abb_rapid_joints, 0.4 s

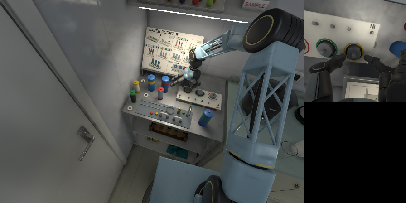R joints 5 50 23 91 -25 44 -62, 781 140 881, 0 0 -100, -2 100 0, 52, tips 0 -38 176, 30 124 157, 0 37 178, -30 124 157. Torso joints 532. Base. Camera 11 222 1674, 57 15 -81, 25 -97 0
MoveAbsJ [4.6,50.0,22.9,91.0,-25.0,44.2,-62.1], vmax, fine, tool0;
g_MoveTo 51.6;
Set_thumb [0.0,-38.4,175.6];
Set_index [30.3,124.1,157.2];
Set_middle [0.0,36.5,177.9];
Set_ring [-30.3,124.1,157.2];
Set_torso [531.7];
Set_base [0.0,0.0,0.0];

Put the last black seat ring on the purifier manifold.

MoveAbsJ [4.3,45.1,21.4,97.1,-21.8,41.5,-53.9], vmax, fine, tool0;
g_MoveTo 52.0;
Set_thumb [0.0,-38.5,175.6];
Set_index [30.3,124.3,156.9];
Set_middle [0.0,36.7,177.8];
Set_ring [-30.3,124.3,156.9];
Set_base [0.2,0.0,0.0];
